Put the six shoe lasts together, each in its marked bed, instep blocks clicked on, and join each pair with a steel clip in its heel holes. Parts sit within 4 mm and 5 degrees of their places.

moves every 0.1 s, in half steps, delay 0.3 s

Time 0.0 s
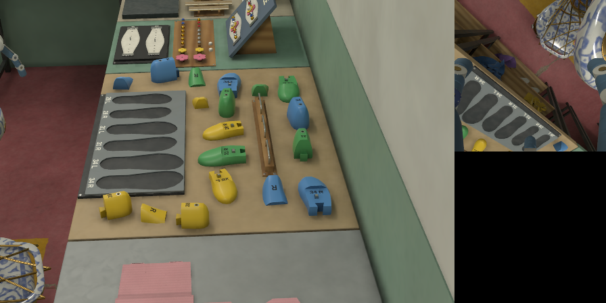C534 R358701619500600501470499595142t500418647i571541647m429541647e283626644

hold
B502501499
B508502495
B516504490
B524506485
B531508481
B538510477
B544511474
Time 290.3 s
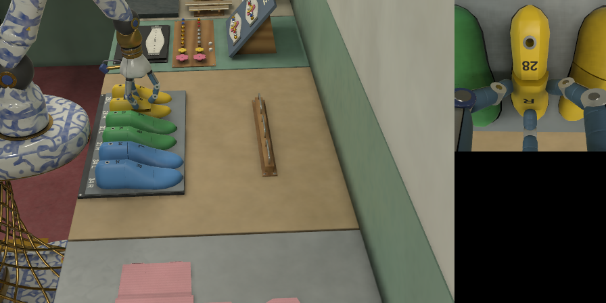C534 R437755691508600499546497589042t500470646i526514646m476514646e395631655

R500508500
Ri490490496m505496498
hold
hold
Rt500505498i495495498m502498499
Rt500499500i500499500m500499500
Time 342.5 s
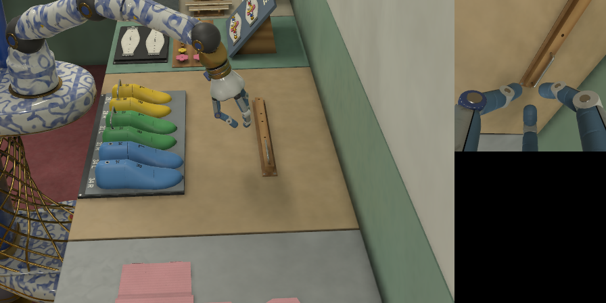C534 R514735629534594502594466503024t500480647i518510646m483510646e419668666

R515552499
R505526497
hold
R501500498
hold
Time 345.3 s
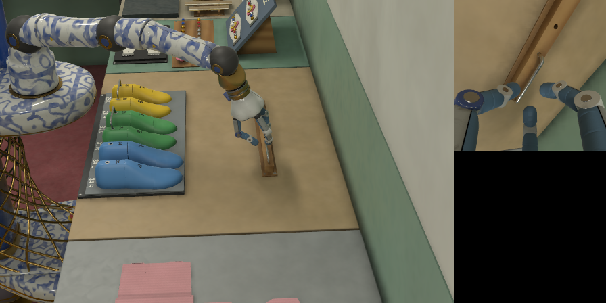C534 R525749629539592502592461503028t500478647i519511646m481511646e428690666

B501470500
B501462500
B501455500
B501450501
B501445501
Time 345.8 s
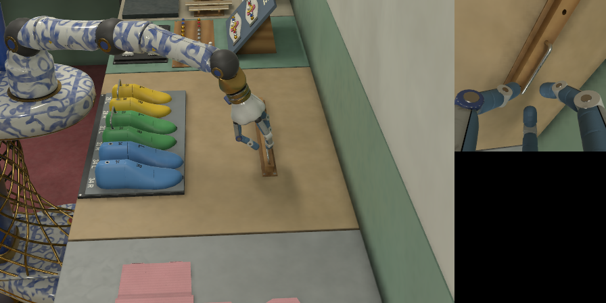C534 R525749622539592502592461503028t500478647i519511646m481511646e429690659

B501443501
B501442500
B501445500
B501449500
B501454500
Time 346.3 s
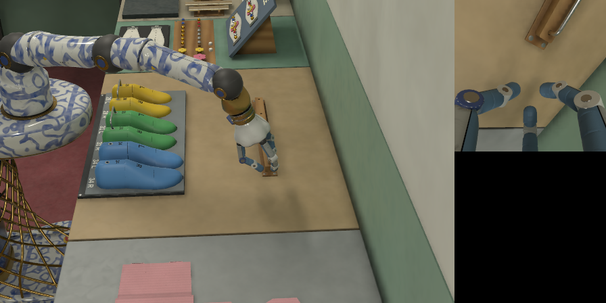C534 R527749596539592502592461503028t500478647i519511646m481511646e431690633

B500461500
B500470500
B500480500
B501490500
hold
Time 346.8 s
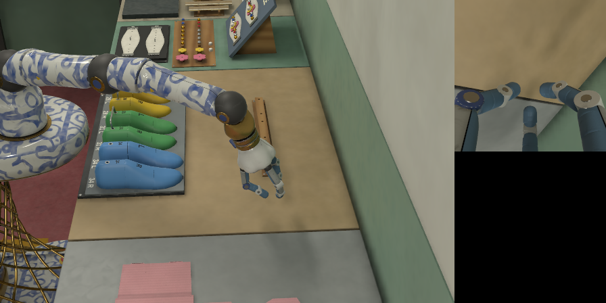C534 R529749571539592503592461503028t500478647i519511646m481511646e432690607

hold
hold
hold
B500502500
B499511500
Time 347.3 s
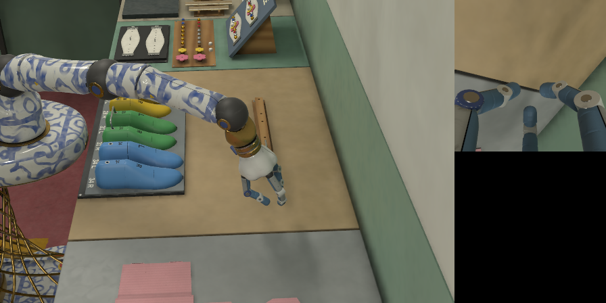C534 R529749566539592502592461503028t500478647i519511646m481511646e433690602

B499524500
B498536500
B498540500
B498536500
B499524500
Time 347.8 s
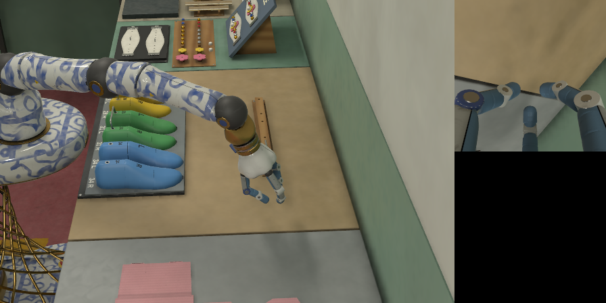C534 R528749570539592503592461503028t500478647i519511646m481511646e432690607

B499510500
hold
hold
hold
hold
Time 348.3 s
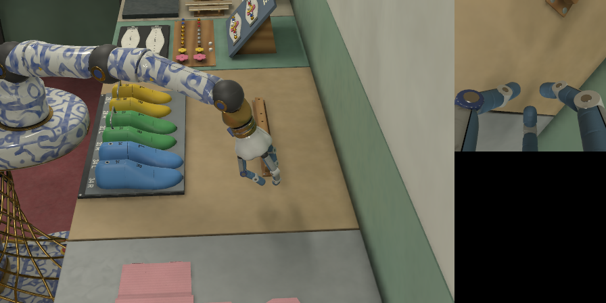C534 R527749585539592502592461503028t500478647i519511646m481511646e431690621

hold
R501492517499500502500t500501500i499499500
R500484540500500506500t500502499i498498499m502499499
R499482575499500510500t500503499i497498499m503498499
R499488601500500515500t500501500i499500500m501500500
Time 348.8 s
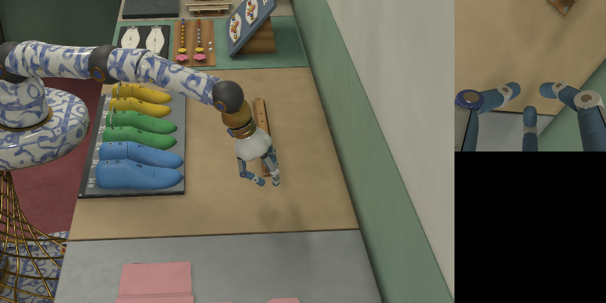C534 R527749585539592502592461503028t500478647i519511646m481511646e431690621

R499492621500498521500t500502499i498499499m502499499
R500500626499498523500t500502500
R499508623500500521500t500500501i500499500m500500501
R496514610501500517500t500501500i499499500m501499500
R498522579500500513500i498499500m502499500
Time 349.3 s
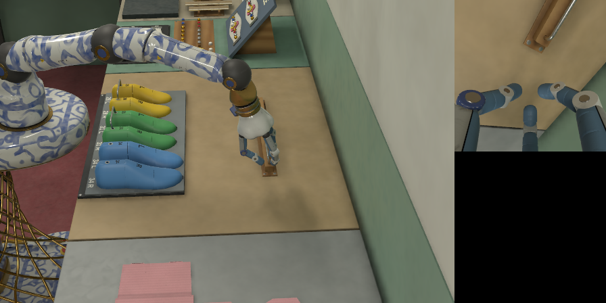C534 R527746605530596502595470503024t500480646i517510646m483510646e433681632

R501526544t500499500i501501501m500500501
R500520519m499501501
hold
hold
hold
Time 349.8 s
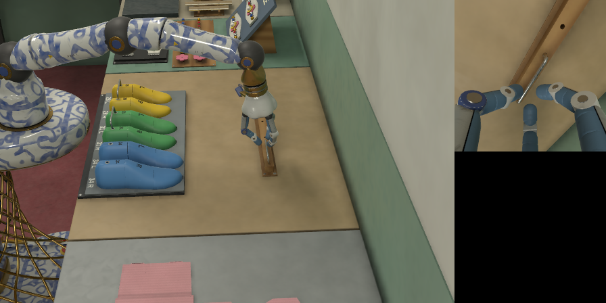C534 R527751629517599502599483503020t500481646i515508646m484509646e437682644

R505510497502500501500
R509520497
R509526497501500503500
R504522499
R502514501
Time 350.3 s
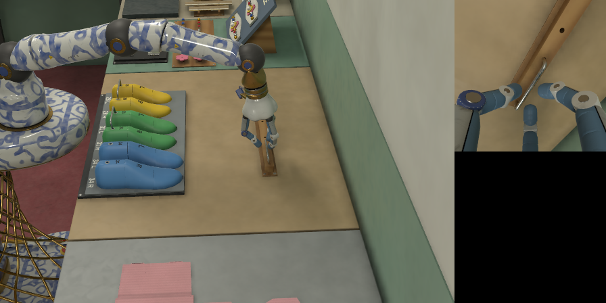C534 R527753629516599503599483503023t500480646i517510646m483510647e438683644

hold
hold
Rt500502500i498499500m502499500
Rt500504500i496498500m504497500
Rt500504500
Rt500504500i496498500m504497500
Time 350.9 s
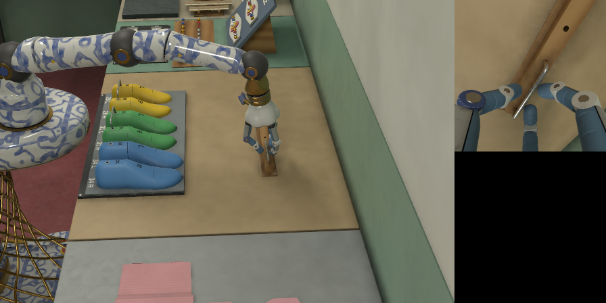C534 R528757629516599503599484503023t500480646i517510646m483510647e439690644

Rt500504500i496498500m505498500
Rt500504500i496498500m505498500
Rt500504500i496497500m505498500
Rt500501500i496497500m505497500
Rt500499500i495497500m505496500
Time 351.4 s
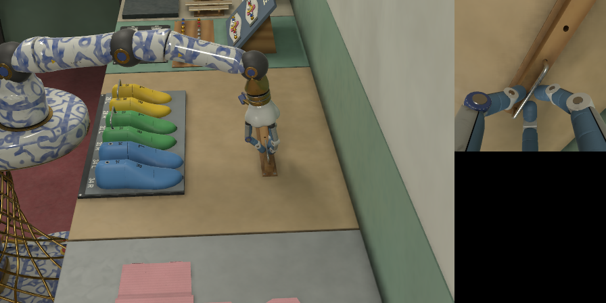C534 R528757629516599503599484503011t500486646i512507647m489507647e439690644

Ri495497499m505496499
Rt500502499i498498498m503497498
Rt500505498i496497497m504497496
hold
hold
hold
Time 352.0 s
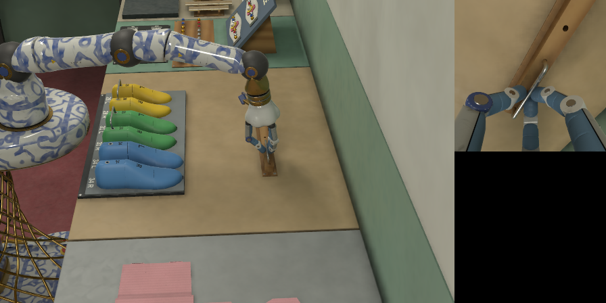C534 R528757629516599503599484503004t500487647i508505647m494505647e439690644

R498478499
R494456500
R486430498
R478416497
R459416491501500503500
R435426488
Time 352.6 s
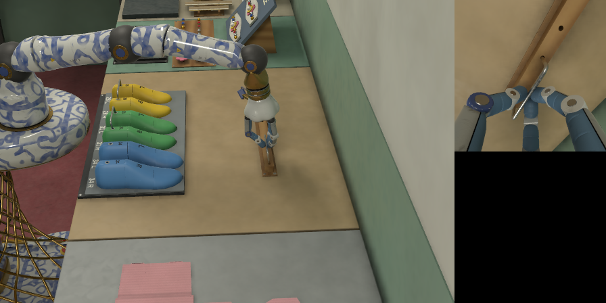C534 R528751629516599503599484503004t500487646i507505647m494505646e439688644

R413452483
R400472485499500504500
R392488483500500506500
R390496484
R388500481501500504500
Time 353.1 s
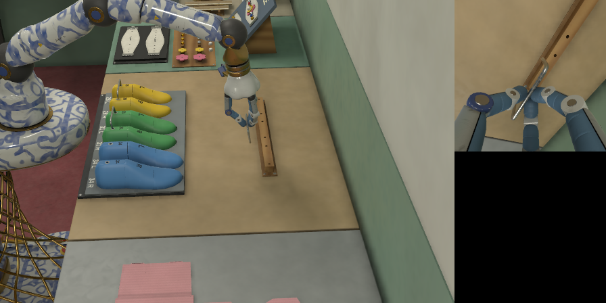C534 R512734626515599503599484503004t500487646i507505647m494505646e427662643

R390500482500500506500
R394500483
R392500483500498506500
R392500483500498506500
R392500483500500506500
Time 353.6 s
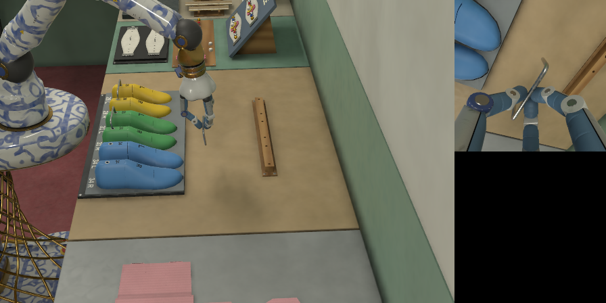C534 R484733622512599503599487503004t500487646i507505647m494505646e407641644

R392500483500500506500
R392500483
R392502483501500504500
R392502483501500504500
R397504482500500506500
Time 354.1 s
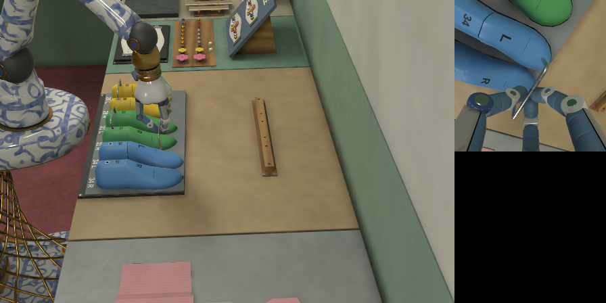C534 R455733618510600503599490504004t500487646i507505647m494505646e389631646

R402508484
R426516487
R454518492
R478512495
R492504498
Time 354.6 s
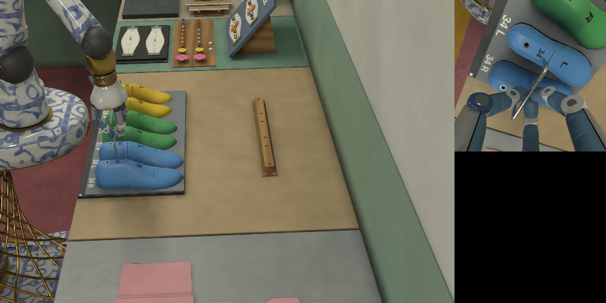C534 R429735615508600503600492504004t500487646i507505647m494505646e373625652

hold
hold
R503504503503500505500
R503508505505500510500
R503510505505500510500
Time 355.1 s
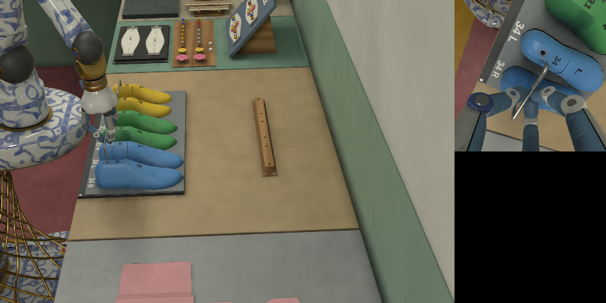C534 R425737614507600503600493504004t500487646i507505647m494505646e371625652

R503508505505500506500
R501508503
R500506500
R500506500
R500506500
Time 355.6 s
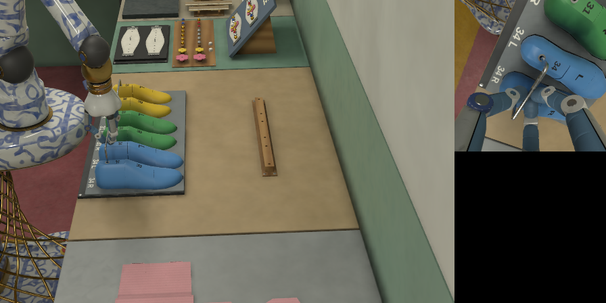C534 R425739615501600507600499503004t500487646i507505647m494505646e375626650

R500508500
R500508500
hold
hold
hold
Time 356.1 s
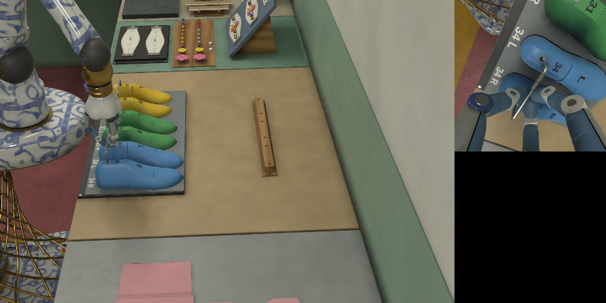C534 R425741615501600507600499504004t500487646i507505647m494505646e376626649

R496502501t500503499m503497499
R493506502i497498498
R493510502i498498499
R496512501t500503499
R496510499m502498499
R498508499
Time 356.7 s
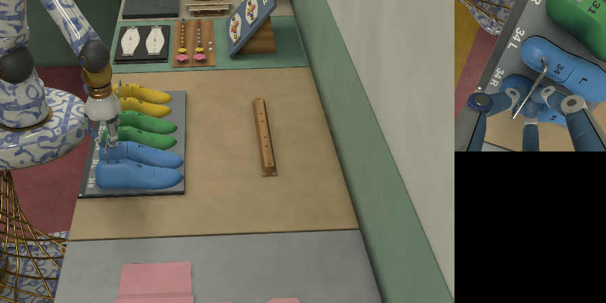C534 R424742615501600507600499504004t500487647i507505647m494505647e376626649

R502504501
R506502500t500502499
R508498501
R508498501
hold
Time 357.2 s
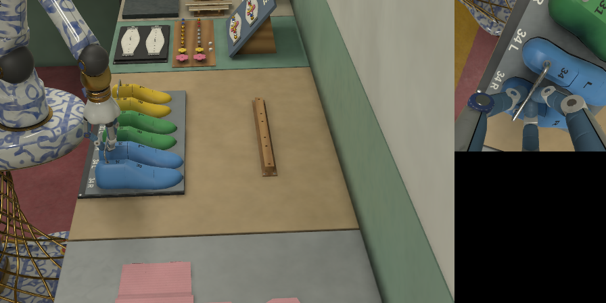C534 R424744615501600507600499503003t500488647i507504647m494504647e377627648

hold
hold
hold
R500500500t500499500i501501499m499501499
Rt500496501i505503500m494503500
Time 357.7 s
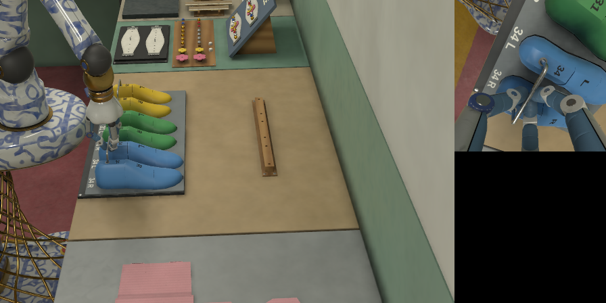C534 R425744615501600507600499503002t500489646i507504647m494503647e378627648

Rt500494500i508505500m491505500
hold
Rt500497500m495503500
hold
hold
hold
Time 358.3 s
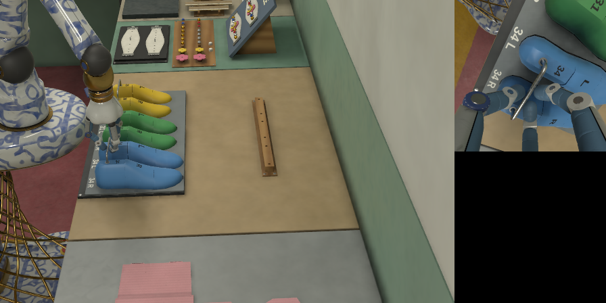C534 R425744615501600507600499503016t500483646i514508646m487507647e378627648

hold
R502500501
hold
R504500499
hold
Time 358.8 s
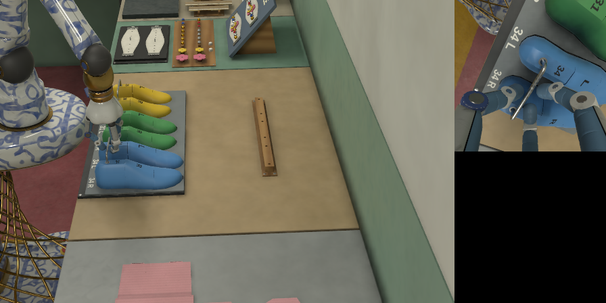C534 R425744615501600507600499503020t500482647i516509647m485509647e378627648

hold
hold
hold
Rt500497500i502502500m498502500
Ri503502500m497502500
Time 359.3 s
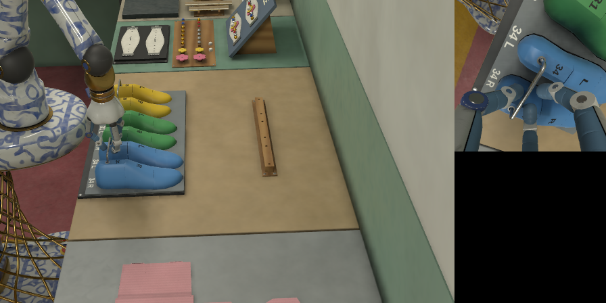C534 R426744615501600507600499503020t500482647i516509647m485509647e378627647

hold
hold
R500498500
R500494500
R500488500
R500482500
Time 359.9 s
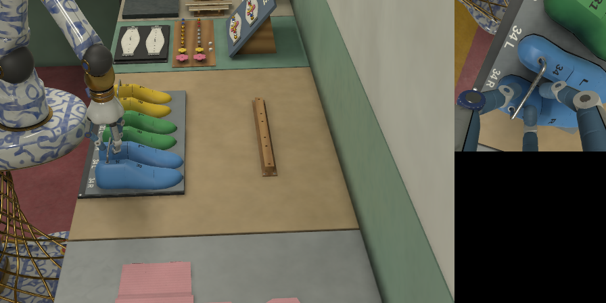C534 R426744615501600507600499503026t500479647i518511647m482511647e378627647

R499476502t500497500i502501500m498501500
R498474514499500502500t500495500i504502500m496502500
R498474533499500504500m496502500
R497482568498500508500
R496488599495500509500
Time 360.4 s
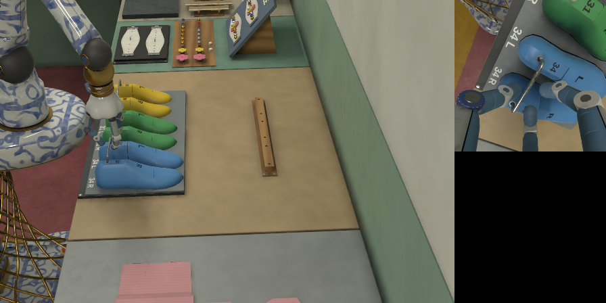C534 R426740616501600507600499503028t500478647i519511647m481511647e376626649

R493494620494498511500
R492498625494498513500
R493506622496500511500
R492514611497500510500
R494522580499500508500
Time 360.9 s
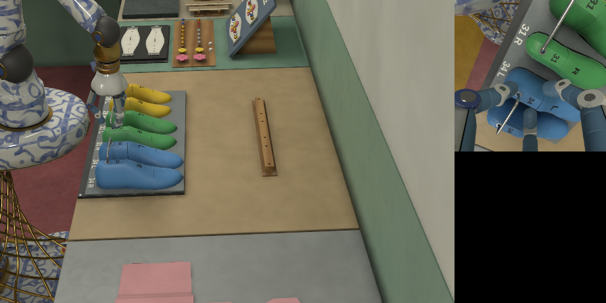C534 R424736638493600502600507504035t500474647i522513647m478513647e369624657

R497526547
R500518521
hold
hold
R500500500
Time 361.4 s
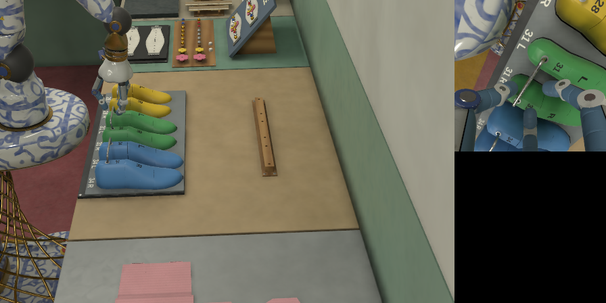C534 R423741659486599499599514504036t500474647i522513647m478513647e371625660

R500502500
R499510496
R500518494
R500522494
R501520498
R503512499
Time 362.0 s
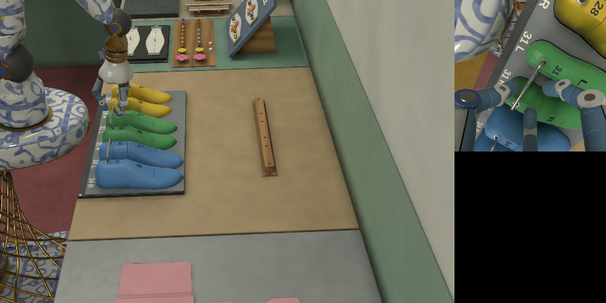C534 R423742659487599500599513504036t500474647i522513647m478513647e373625660

R506504500
R506500500
R506500500
R506500500
hold
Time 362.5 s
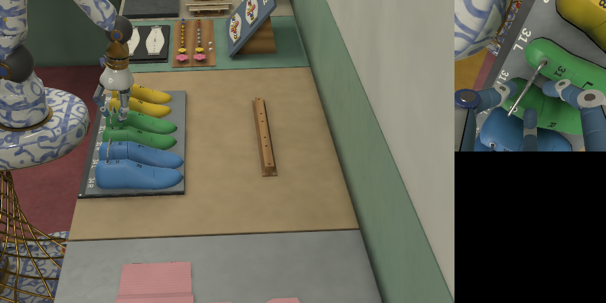C534 R424746658487599500599513504036t500474647i522513647m478513647e376625659

R502498501
hold
R502500501
hold
R500500500
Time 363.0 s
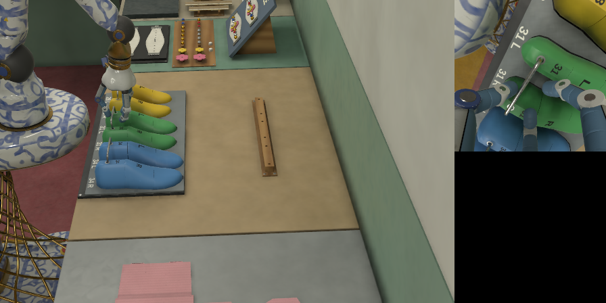C534 R425746658487599500599513504036t500474647i522513647m478513647e377626659

hold
hold
R502500501
hold
R503500499
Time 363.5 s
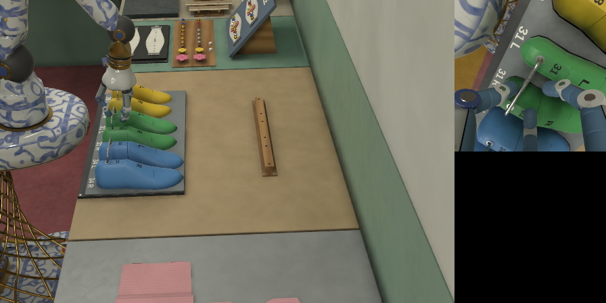C534 R425746658487599500599513504036t500474647i522513647m478513647e377626659

R503500499
hold
R502498501
hold
hold
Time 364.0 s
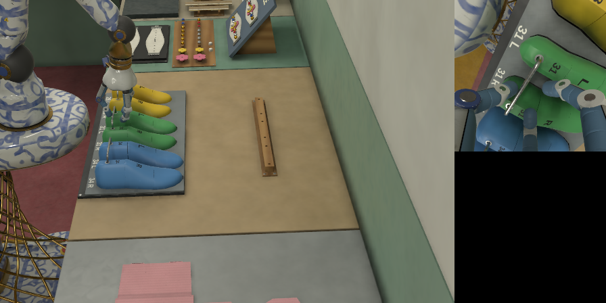C534 R425746658487599500599513504036t500474647i522513647m478513647e378626659

hold
R498500499
hold
R496500501
hold
hold
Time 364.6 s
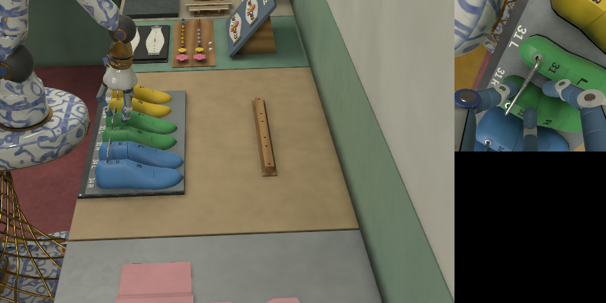C534 R426746658487599500599513504036t500474647i522513647m478513647e378626659

hold
R503500499
R504500499
hold
R502500501
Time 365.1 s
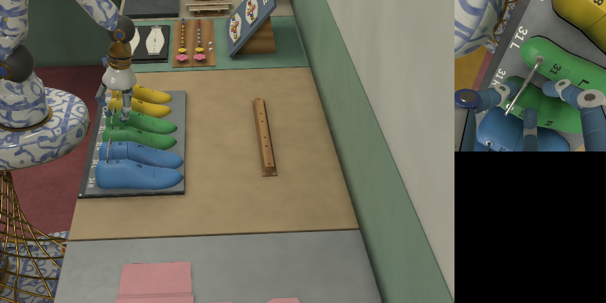C534 R425746658487599500599513504036t500474647i522513647m478513647e377626659

hold
R502500501
hold
hold
hold
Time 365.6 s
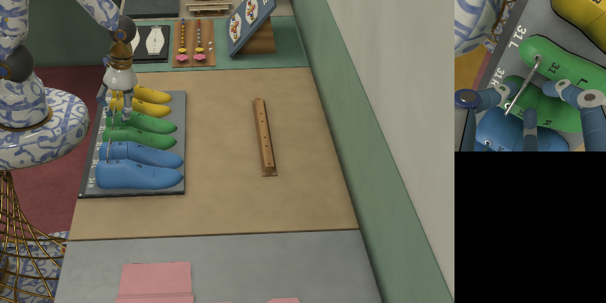C534 R426746658487599500599513504036t500474647i522513647m478513647e378626659

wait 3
R498500499
R496498499
R494498498
R494496500
R496488501
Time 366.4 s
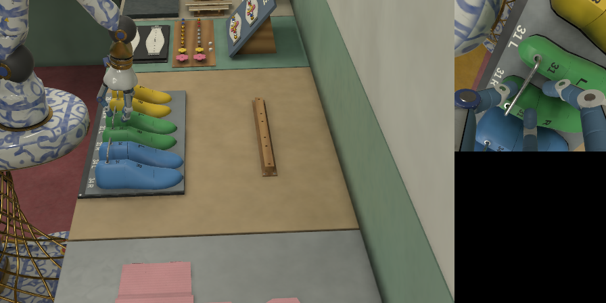C534 R426746658487599500599513504036t500474647i522513647m478513647e378626659

R496478499
R498470499
R498470499
R500480500
hold
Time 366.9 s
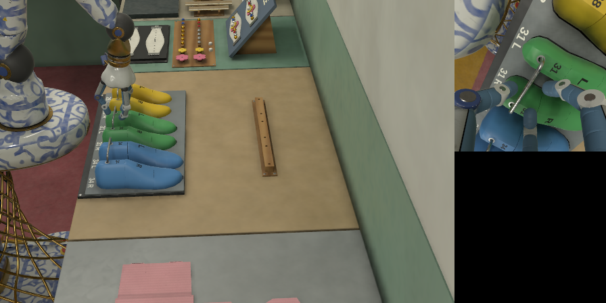C534 R425744658487599500599513504036t500474647i522513647m478513647e375625659

hold
hold
R492510499
R485518500
R487524500
